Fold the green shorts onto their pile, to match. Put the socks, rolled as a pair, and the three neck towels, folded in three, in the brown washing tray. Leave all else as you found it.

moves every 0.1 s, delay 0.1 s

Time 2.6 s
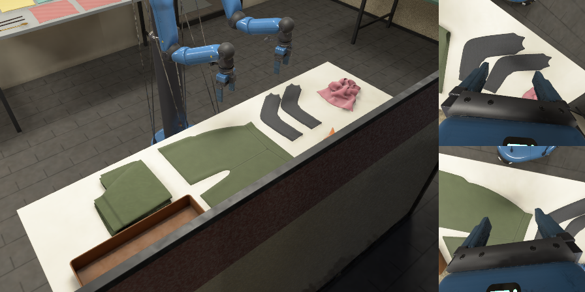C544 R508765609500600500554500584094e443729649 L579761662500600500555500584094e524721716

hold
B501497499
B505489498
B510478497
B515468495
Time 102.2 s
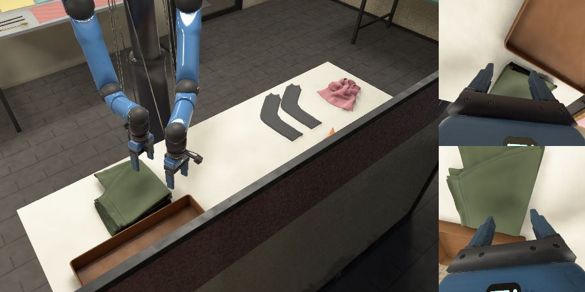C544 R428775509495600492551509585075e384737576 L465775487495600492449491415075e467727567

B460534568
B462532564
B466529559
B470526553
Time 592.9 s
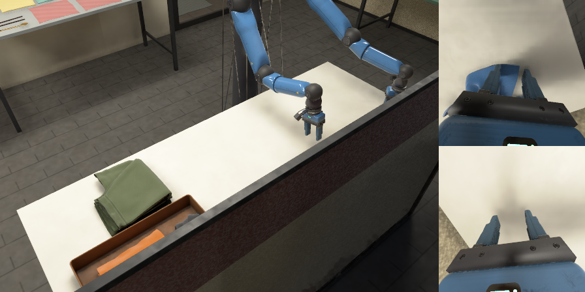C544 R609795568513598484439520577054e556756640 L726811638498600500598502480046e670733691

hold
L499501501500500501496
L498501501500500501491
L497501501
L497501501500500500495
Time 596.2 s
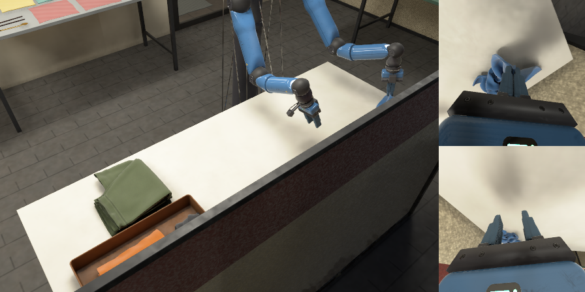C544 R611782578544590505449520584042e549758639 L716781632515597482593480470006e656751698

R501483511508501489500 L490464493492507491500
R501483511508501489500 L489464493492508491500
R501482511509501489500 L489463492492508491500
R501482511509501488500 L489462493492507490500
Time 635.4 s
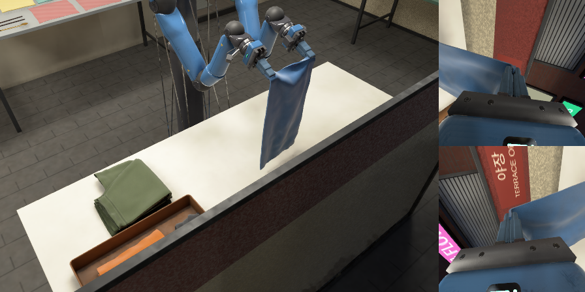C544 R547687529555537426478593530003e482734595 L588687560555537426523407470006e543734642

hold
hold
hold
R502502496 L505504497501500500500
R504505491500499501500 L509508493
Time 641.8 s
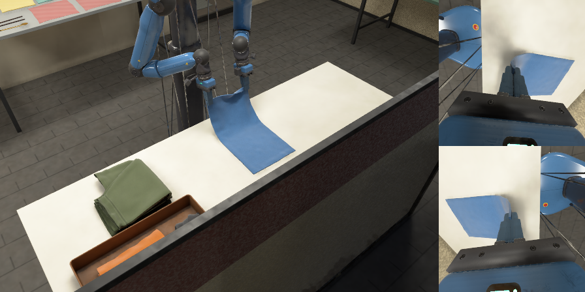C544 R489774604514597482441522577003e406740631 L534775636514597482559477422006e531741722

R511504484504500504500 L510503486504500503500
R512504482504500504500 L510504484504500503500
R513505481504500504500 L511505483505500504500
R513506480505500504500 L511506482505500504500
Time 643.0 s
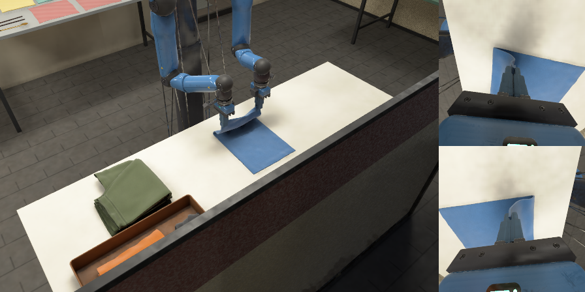C544 R506787578499600501440499580003e444748622 L549788612499600501560501420006e529748686

R511519483504500503500 L511518484504500503500
R510519485504500503500 L510518486504500503500
R508519488504501503500 L507518488503500503500
R507518490503500503500 L506517490503500502500
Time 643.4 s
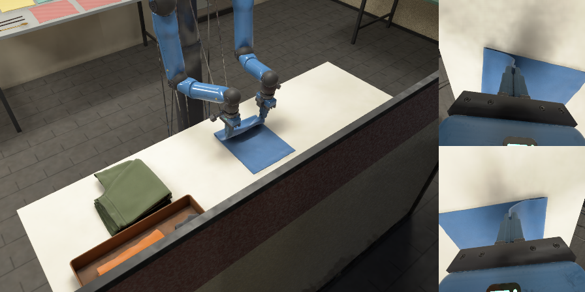C544 R511795570494600507440491579003e452747615 L554796604494600507560510420006e533747675

R505517492503500502500 L505516492503500502500
R504516493503500502500 L504515494503500502500
R503515495502500502500 L503514496502500502500
R503512496502500501500 L503512497502500501500
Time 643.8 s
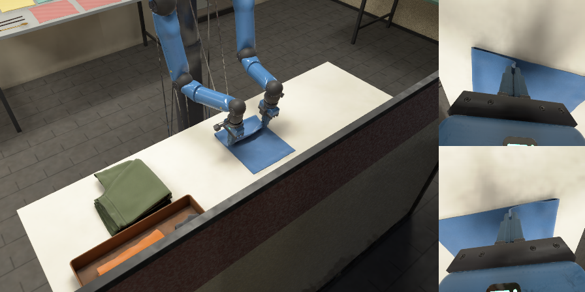C544 R513803566490599512441484579003e458746610 L556803601490599512559516421006e535746669

L502507498
R501501500500500500500
hold
hold
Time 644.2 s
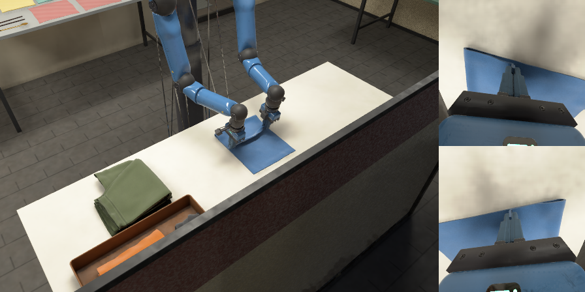C544 R514807565489598514441483579003e460745608 L557807599489598514559518421006e536745666

R501499498500500500515 L500501499499500500507
R502499496500500500518 L502501497499499500515
R503499495 L503500496
R504499495501500500527 L504499495500500501524
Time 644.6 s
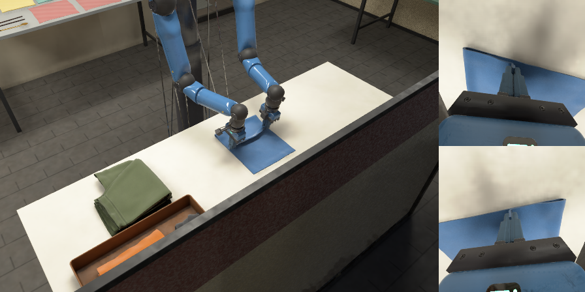C544 R515806564490599513441483579003e460745608 L558807599490599513559517421006e536745666

R504498495 L504499495
R504498495500500500508 L504498495500500500515
R503499495 L504498495
R503499495500500500508 L504498495500500500508
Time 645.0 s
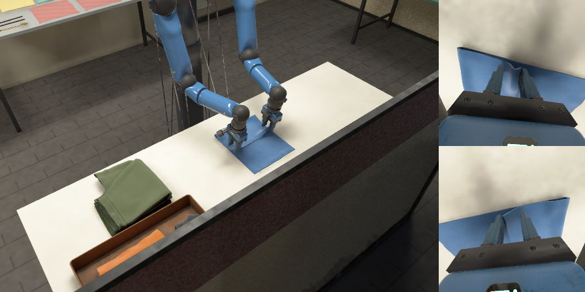C544 R517806562489598514441482579038e462744606 L559806597489598513559517421038e538744663

R504498495 L504499495
R504498495 L503499495
L502499497
hold
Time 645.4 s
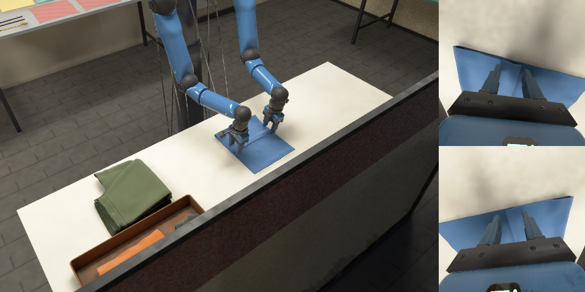C544 R518805560489598514441482579046e464743604 L561806594489598513559518421046e539743661

hold
hold
hold
R504492496498500499500 L503491495499500499500
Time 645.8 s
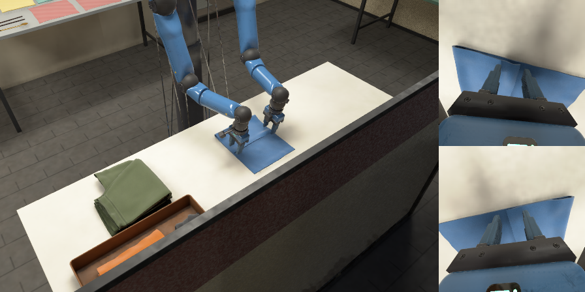C544 R518805559489598514441482579046e464743604 L561806594489598513559517421046e539743661

R507484490497500498500 L508483489498500497500
R511481485496500498500 L512480483497500497500
R513483482496500497500 L515482479496500497500
R516489478496500497500 L518490475497501497500
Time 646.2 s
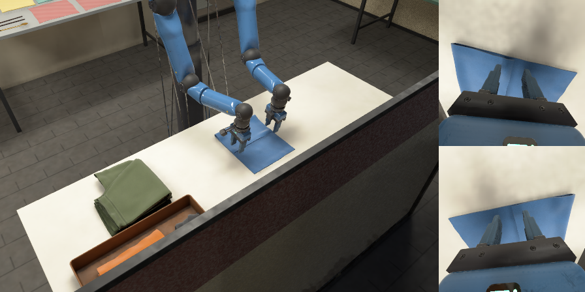C544 R521800556492599510440487579046e466743602 L564800590492599511560513421046e540742658

R518497475497501498500 L520497472497501497500
R520501472497501498500 L522501469497501498500
R522503471497501498500 L523503468497501498500
R521505472497501498500 L523504469497501498500
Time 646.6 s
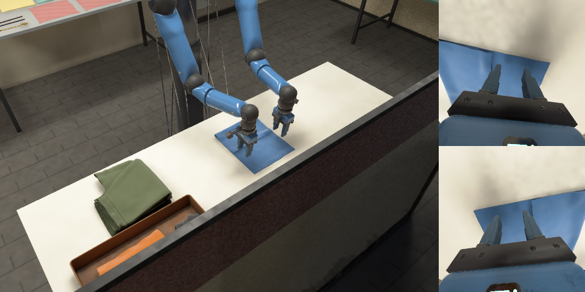C544 R529798545495600505441493580046e472739595 L573798578496600506559507420046e545737648

R519506473498502498500 L521505471497501498500
R517506477498501498500 L518506475498501498500
R514505481498501498500 L515506480498501498500
R507503490 L508503489
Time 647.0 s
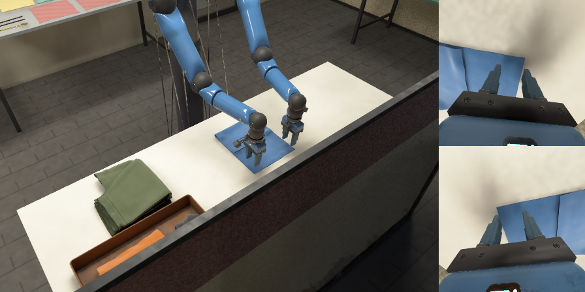C544 R538800533498600503442497582046e481731586 L582800565498600503558503419046e551728635

hold
hold
hold
L500500501
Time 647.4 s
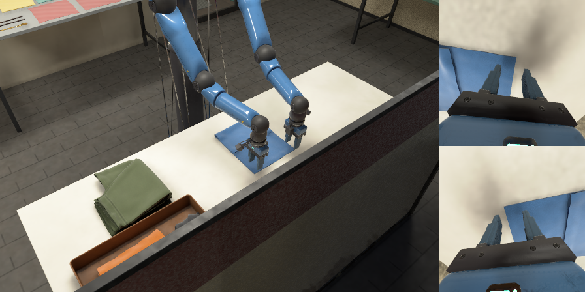C544 R539801530499600502443498582046e483729584 L584801562499600502558502418046e553725632

hold
L501501501
hold
hold
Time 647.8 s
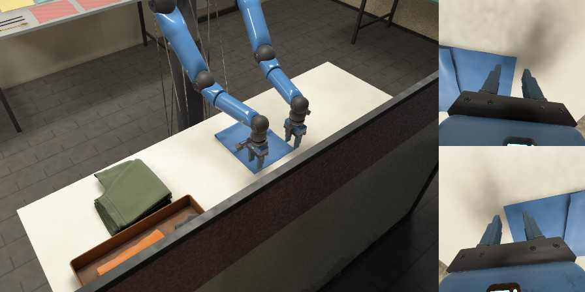C544 R539801530499600502443498582046e483729584 L584801562499600502558502418046e553725633

hold
R502505499500499500500 L499505502500499500500
R503511497500497500500 L500510503500498500500
R503515497 L500515503500498500500
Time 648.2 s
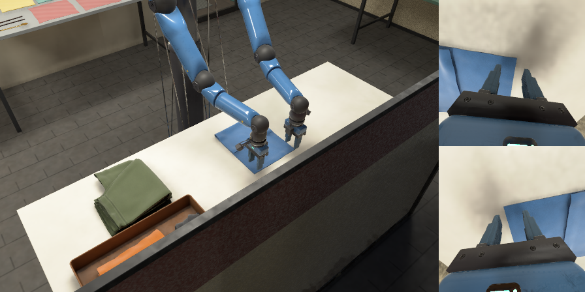C544 R540802530499600502442498582046e484728584 L584802563499600502558502419046e553725633

R502517498499498500500 L500517501500498500500
R501516500 L500516501
R500513500 L500512500
R500507500 L500506500
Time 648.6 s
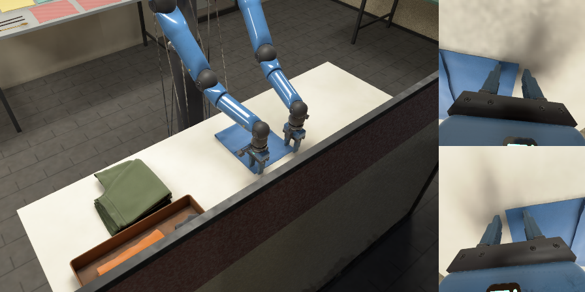C544 R541809529499600501439498580046e486725581 L584810564499600502560502420046e554723631

hold
hold
hold
R499501501500500500496 L499501501500500500496
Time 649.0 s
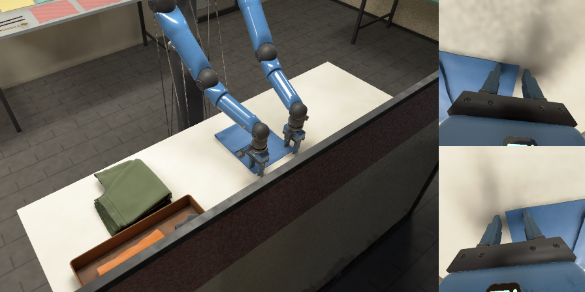C544 R541811529499600501440499580046e487724580 L584811564499600502560502420046e555722630

R498501502500500500491 L499501502500500500491
R497501503 L498501502
R498501503500500500492 L498501503500500501487
R498501503 L498501503
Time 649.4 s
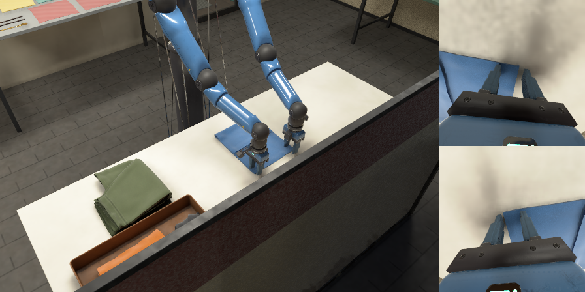C544 R540811530499600501439499580037e486725581 L584811564499600502560502420043e554723631

R498501502501500500496 L499501502500500500496
R498501502 L498501502
R498501502500500501495 L498501502500500500495
R498501503 L498501503
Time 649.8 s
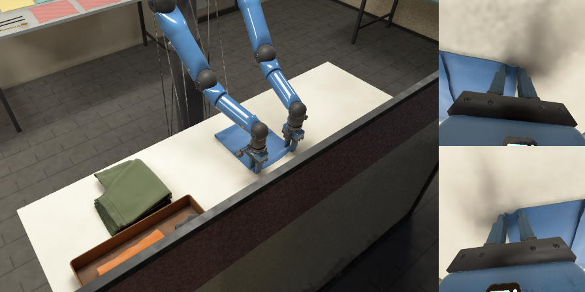C544 R540811531499600502439498580028e485726582 L583811565499600502560502420028e553725632

R498502503500500500496 L498501503501500500496
R498501502501500500500 L498501502
R497502502501500500495 L499501502501500501496
R497502502 L499501502
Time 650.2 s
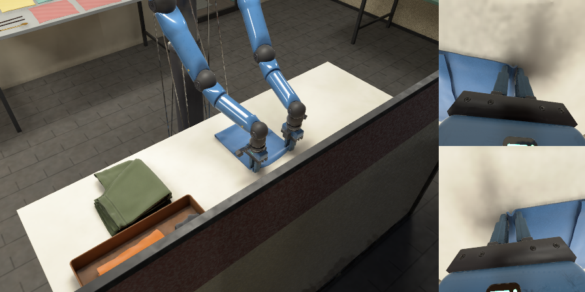C544 R539811532498600502439497579020e485727583 L583811566499600502560503420019e553725633

R498501503501500501493 L499501502500500500492
R498501503501500501493 L498501503501500500492
R498501502501500501500 L498501502501500501500
R498501502501500501495
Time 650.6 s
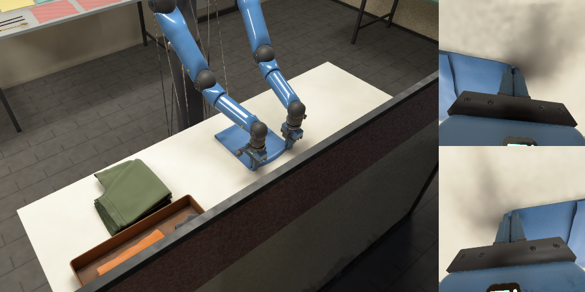C544 R538811533498600503439496579006e484727583 L582811567498600503560504420006e553726634

L500501501
hold
hold
R499495501499501499500 L499495501500500499500
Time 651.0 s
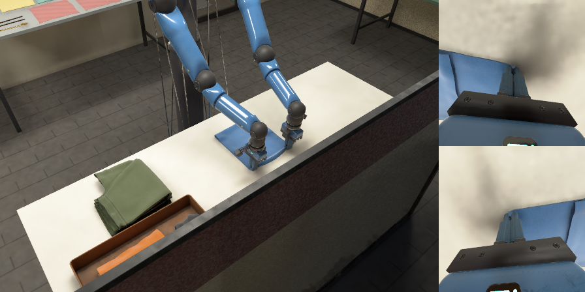C544 R538811533497600504439495579004e485727583 L582811567497600504560505420006e553726634

R498489503 L499489502499500499500
R497485504498500499500 L498485504498500498500
R496482506498500498500 L497482505498500498500
R494481508498501498500 L495481507498500498500
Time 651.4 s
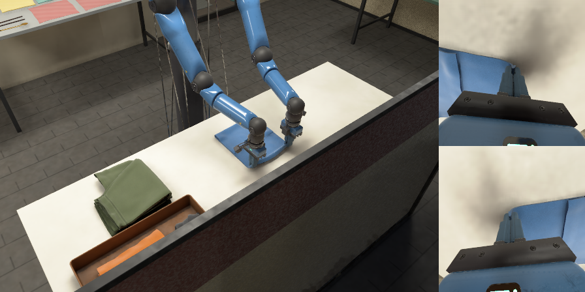C544 R537806534499600501440498580004e481731586 L581806568499600502560502420006e551730638

R493481510498501499500 L493481509498500499500
R491481512498500499500 L491482512498500499500
R489481515 L489481515
R488483518499500499500 L487482518499500499500
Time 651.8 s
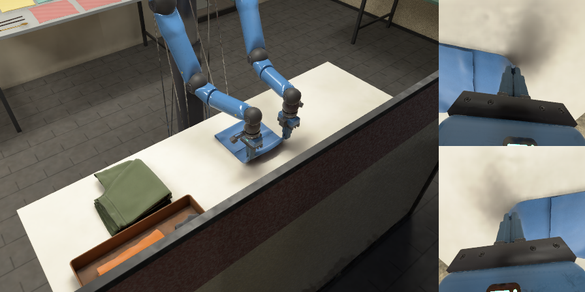C544 R533798539501600498440502580004e475737593 L578798573501600498560498420006e546736646

R486485520498500499500 L486485520499500498500
R484486522498500498500 L484487522498500498500
R483488524 L482488524
R482491525498500499500 L481490526499500499500
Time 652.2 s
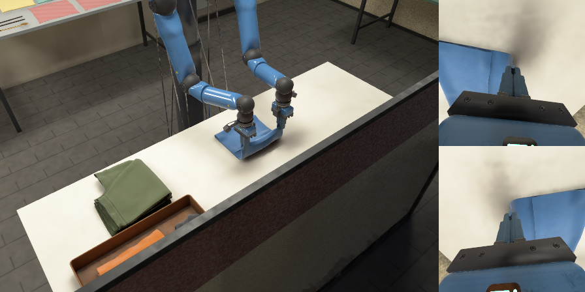C544 R527791548503600496440505580004e467742602 L571791582504600496560494420006e541741656

R481493526498500499500 L481493526498500499500
R481496526498500498500 L482497526498500499500
R481500526498500498500 L482501526498500499500
R481505526498501499500 L481505526498500498500
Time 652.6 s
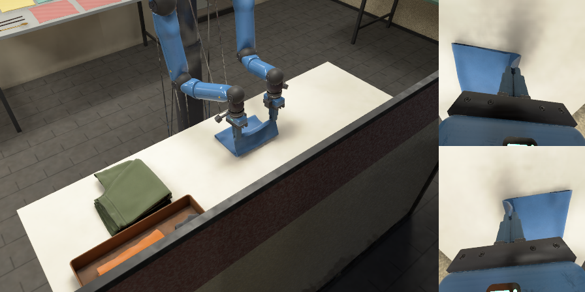C544 R519788559506600493440509579004e456746612 L563788593505600493560491421006e535746669

R482509525498501499500 L481509525
R483512523498500498500 L483511524499500499500
R484513522 L485512522498500499500
R486513520498500499500 L486513520498500499500
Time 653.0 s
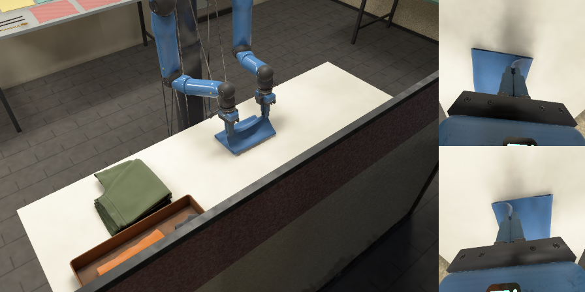C544 R511792570508599490441513579004e444748621 L556792604508599490560488421006e530748683

R488513518498500499500 L487514518499500499500
R489515516499500498500 L489515515499500499500
R490516513499500498500 L490516513499500499500
R491516511 L491515512499500499500
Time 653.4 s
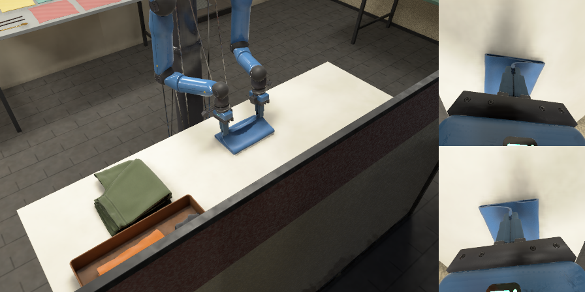C544 R506799578509599488441515579004e435748628 L550799611509599488560485421006e527748695

R492515510499500499500 L493514511
R494513509 L494514509499500500500
R495511507499500500500 L495512507
R497507504499500500500 L497507504499500500500
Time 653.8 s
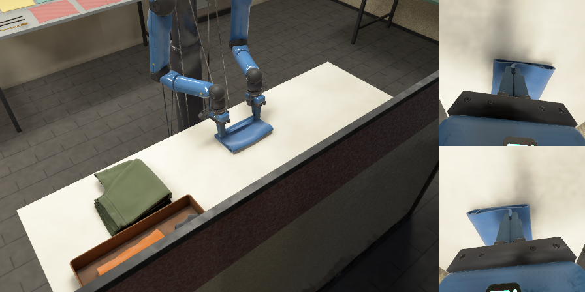C544 R503805582510599487441517579004e429747631 L547805616510599487560484421006e526747701

hold
hold
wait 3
L500499500
L499499499
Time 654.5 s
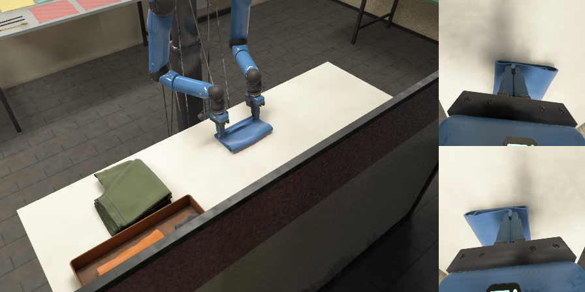C544 R502806583510599486441517579004e428746632 L547806616510599486560483421006e526747703

hold
L500500500
hold
R500499500500500500514 L500499501500500500503
R499499502500500500505 L498499502
R497499503500500500515 L497499503501500500513
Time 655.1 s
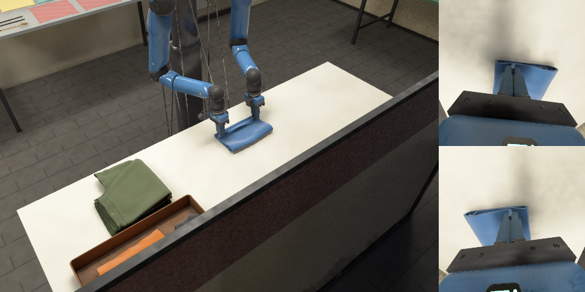C544 R502806583510599487441517579004e428746632 L547806616510599486560483421006e526747703

R496499505 L496499504
R496498505500500500522 L496498505500500500528
R496497505 L496498505
R496496505501499501515 L496497504501500500506
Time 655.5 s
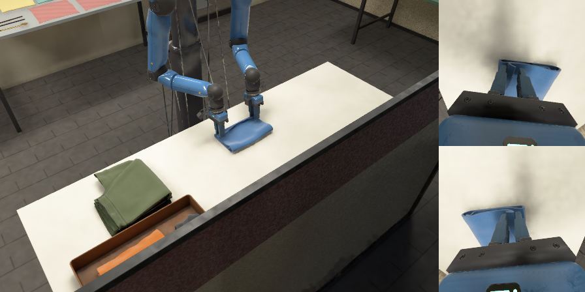C544 R501806584510599487441517579024e426746632 L545805618510599487560484421033e526747704

R498496504 L496496503502500501500
R499495504502500501506 L496495502502500501506
R499494504502500502500 L497494502502500501500
R499493503502500502504 L497493502501500502505
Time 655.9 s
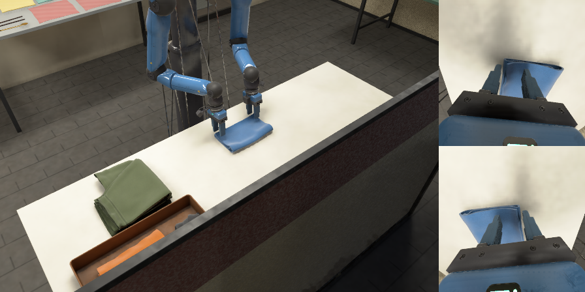C544 R500804586509599488440515579045e425746633 L543804619509599489560486421045e526746705

R499492502 L497492502501500502500
R499492502502500501504 L498492501502500501503
R500492502 L498492500502500501500
R500492501501500501503 L499492500501500501503
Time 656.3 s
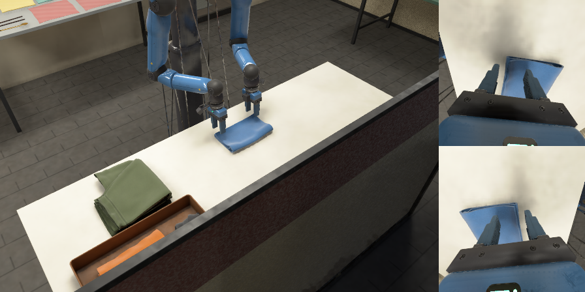C544 R499800588507599491440511579053e426746632 L542800620507599491560489421053e526747704

R500493501501500501500 L499493500501500501500
R500494501501500501500 L499494501
hold
L500499500
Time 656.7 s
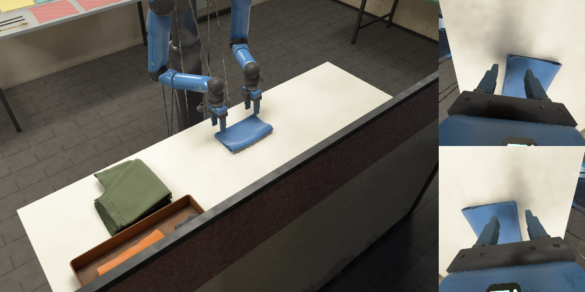C544 R499797588506600493440509579056e427746632 L542797620506600493560491421056e526747703

hold
hold
R502507499 L501507498
R503515499 L501515497
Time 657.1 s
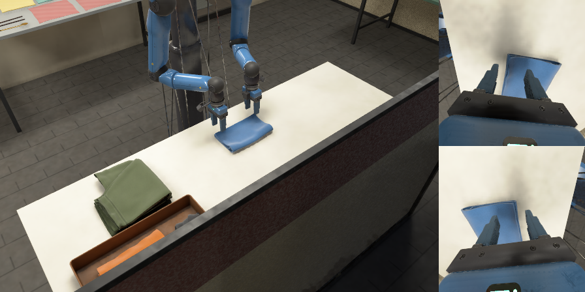C544 R499798588505600493440509579056e427746632 L542798620506600493560491421056e526747703

R503520499500501499500 L500520497
R502523499 L500523498
R501521500 L500521499
R500517500 L500517500
